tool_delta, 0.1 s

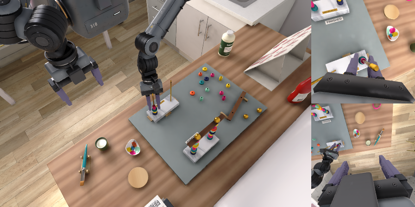R -234 462 350, 0 100 0, -77 0 -64, 94. L -52 796 493, 8 87 -49, -99 0 -16, 30. Base. Camera 894, -5 84 54, 100 6 0

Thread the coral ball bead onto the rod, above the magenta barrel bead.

L492500486 B500500500
